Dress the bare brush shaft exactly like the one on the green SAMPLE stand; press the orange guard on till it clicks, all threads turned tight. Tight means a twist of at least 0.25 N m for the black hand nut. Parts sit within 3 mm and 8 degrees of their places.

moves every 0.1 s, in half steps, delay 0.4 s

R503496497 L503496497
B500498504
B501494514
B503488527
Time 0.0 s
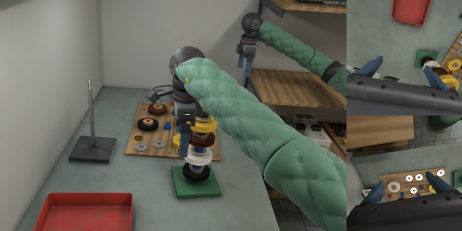C528 R588620587500600500505500400110e702619600 L514615425500600500495500600110e580577317

B505481541
L500500500 B506476553
R500498500 B508472564
B509468572
B510465578
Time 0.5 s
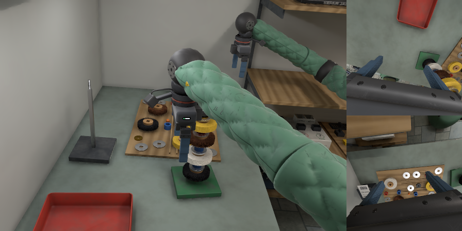C528 R575620581500600500512500401110e687619603 L512614415500600500488500599110e585577313

B510465579
B510464581
B510466576
B509469570
B507473561
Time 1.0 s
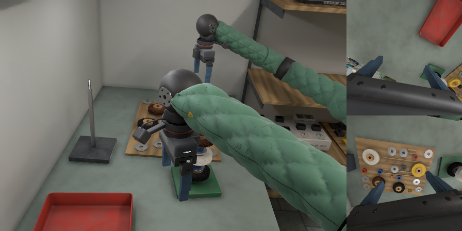C528 R528620554500600500537500407110e632619603 L509615377500600500463500593110e606577296

B506478551
B505483538
B503489524
hold
hold
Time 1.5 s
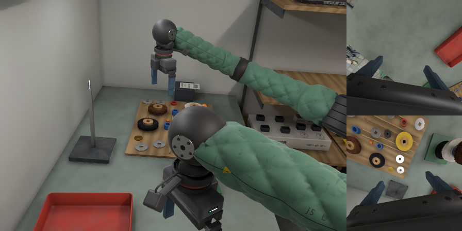C528 R495620522500600500556500417110e590619594 L515615345500600500444500583110e626577288

hold
hold
hold
hold
hold
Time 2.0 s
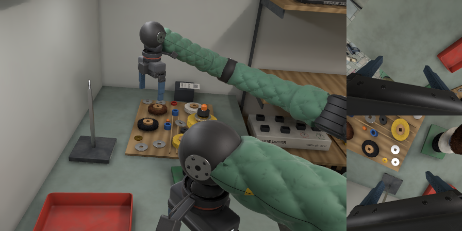C528 R488620512500600500561500421110e574619588 L518614337500600500439500579110e634577286

hold
hold
hold
hold
R502492499 L504494499
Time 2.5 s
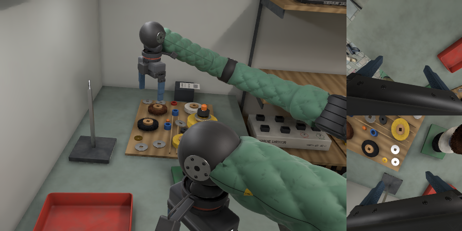C528 R488620513500600500561500421110e574619588 L518615337500600500439500579110e633577286

R502484499e492482496 L504484501e485494512
R504470501e494468496 L504470501e487478511
R504454501e494456496 L504454501e485466512
R506444500e489450493 L504446499e485462512
R504440499e489446491 L504440499e484458514
R504446499e489448493 L502446499e484458514
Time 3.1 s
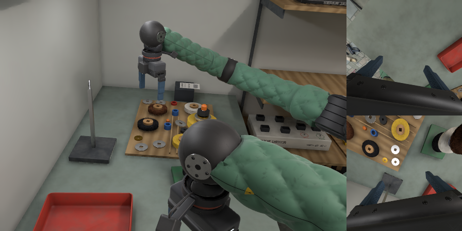C528 R488619513500600500561500421110e574616588 L518613337500600500439500579110e633574286

R502452499e492450494 L502452499e485460512
R502450499e492448496 L504454501e485462512
R504452499e492450496 L504454501e487464511
R504454499e492454494 L504454499e485464512
R504452501e492452496 L504454499e485462512
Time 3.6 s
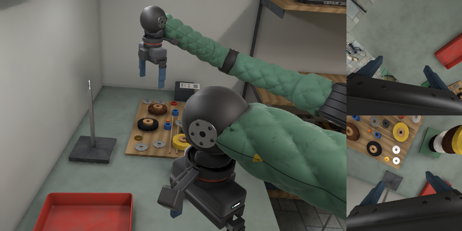C528 R488606513500600500561500421110e573604588 L518600337500600500439500579110e633562286

R504448501e492448494 L504450499e485460512
R504450501e492448494 L504450501e485462512
R504448499e492446494 L504448501e485460512
R504454499e492446496 L504454501e485460512
R504462499e495450498 L504462499e485464512
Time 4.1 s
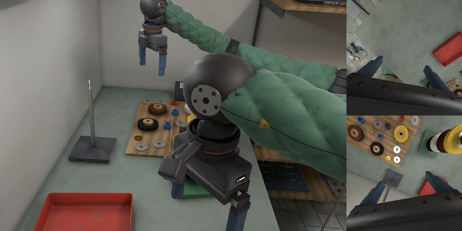C528 R488595513500600500561500421110e573595588 L518590337500600500439500579110e633553286

R504472499e495462498 L504474499e485478512
hold
hold
R502496499
hold
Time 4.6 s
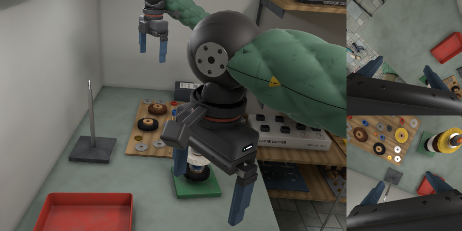C528 R488584513500600500561500421110e574582588 L518578337500600500439500579110e633539286

L504494501
R506494504
R503498522497500503500
R500500544495500504500e513522506
R499504570491502505500e523538511
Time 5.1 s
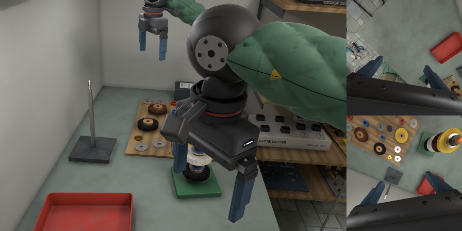C528 R488583513500600500561500421110e574581588 L518578337500600500439500579110e633539286

R496504588490502508500e533546516
R496508599490502508500e535544515
R497508601491502510500e537542515
R495506603489502510500e539534516
R495506603489502510500
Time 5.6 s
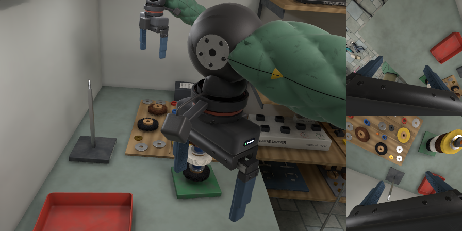C528 R487584523497600496561498420110e581589592 L518577337500600500439500579110e633539286

R496506605489500510500
R495506608489502510500
R495508608490502508500e528522507
R496508605490502508500e521514505
R495506603491502510500e518514504
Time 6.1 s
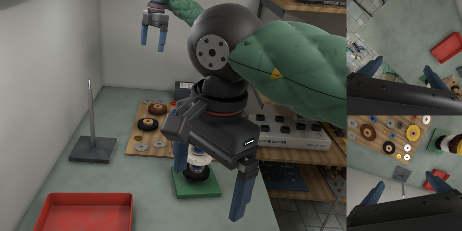C528 R485587550490598486560495420110e592601596 L518577337500600500439500579110e634539285

R496506605489502510500e511512502
R496506605489502510500e507508502
R495506603489502510500e504504501
R496506599491502510500e497500499
R496504592492502507500e490494497
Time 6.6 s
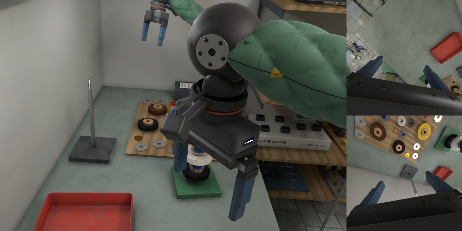C528 R483590577482595476559491420110e599607598 L518577337500600500439500579110e633539286

R496504582492502507500e489492498
R496502569494502506500
R498500556496500506500
R499498540498500505500
R501498523
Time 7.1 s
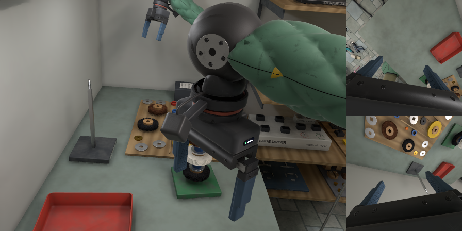C528 R481592601475591467559488420110e601608598 L518577337500600500439500579110e633539285

hold
hold
hold
hold
hold
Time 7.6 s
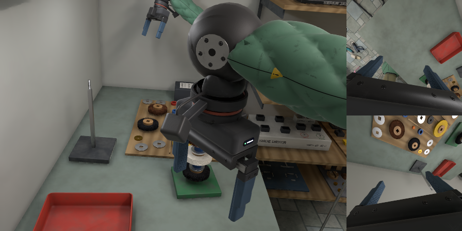C528 R480593614471589463559486421110e599607598 L518577337500600500439500579110e633539285

R506492500
R506492500498500501500
R506492498
hold
hold
hold
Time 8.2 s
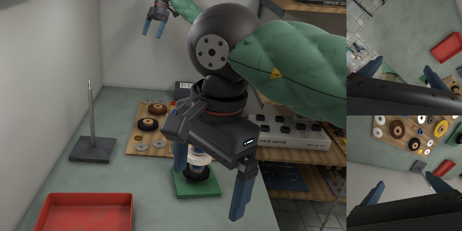C528 R480593615471588463559486421110e599607598 L518577337500600500439500579110e633539286

hold
R502496499
R499496498
R496496495498502501500
R494496494
R491496492499502503500
R489494491497504503500
R488494489497504503500
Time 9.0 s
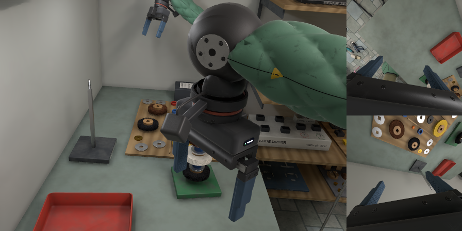C528 R479593614471588463559486421110e599607598 L518577337500600500439500579110e633539285

R485494488497504503500
R481494488495504504500
R479494488495504504500
R478492486495504504500
R478490484498504505500
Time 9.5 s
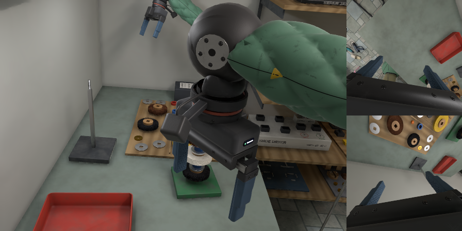C528 R476592612469587462557485419110e598607597 L518577337500600500439500579110e633539285

R478490484498502505500e477496489
R478488486498502507500e473498488
R481488488498500507500e474502486
R482488489501498508500e475498488
R484486491505496509500e477496489
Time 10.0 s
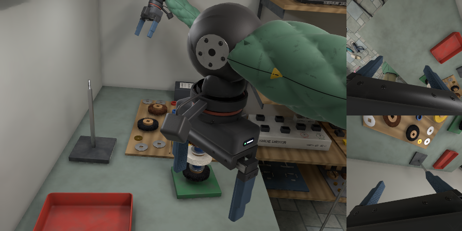C528 R469592609464584460555484418110e594607595 L518577337500600500439500579110e633539285

R487486494508494510500e478496491
R490484497510490509500e479498488
R494484500512488511500e477498489
R496480501517486511500e475498488
R497482503518484511500e478500486
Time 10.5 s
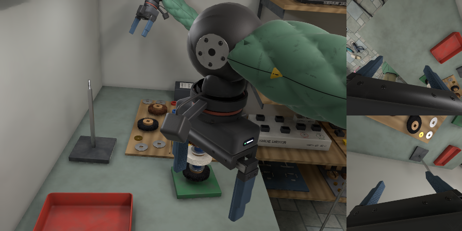C528 R464590606459582460557489419110e590609593 L518577337500600500439500579110e634539285

R499480504518484511500e479498488
R500480506519482512500e477498489
R500478506521482512500e476500487
R501476508523482511500e476498487
R501474508523482511500e476496487
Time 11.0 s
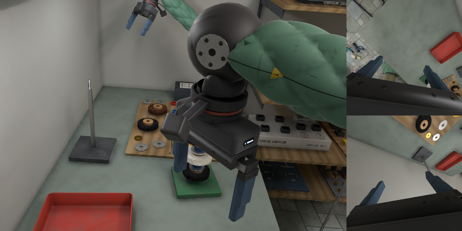C528 R461586607456583466567505426110e585610590 L518577337500600500439500579110e634539285

R503474509523482511500e475496488
R503472509525480511500e476498485
R504472511524480509500e476496485
R504468511524482509500e476494485
R506468513526482508500e476492487
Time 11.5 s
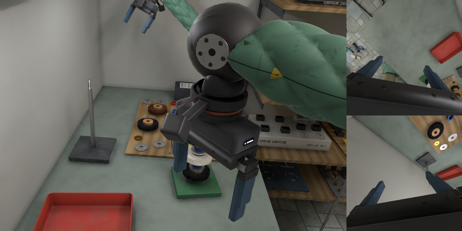C528 R461581609452584474576525440110e581611587 L518577337500600500439500579110e634539285

R509464514529480509500e476494487
R510464516528480507500e476494485
R512462515526482508500e476494485
R512460515528482507500e476492485
R515460518527482505500e476492485
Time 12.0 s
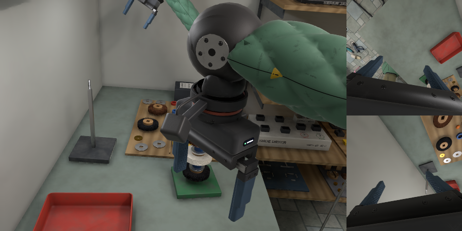C528 R461575612450585484582541459110e577612584 L518577337500600500439500579110e634539285

R517460519527482505500e474490486
R519458519527482504500e478490486
R520458521527484504500e478490486
R520462523520490504500e478492484
R523466524515498506500e478496484
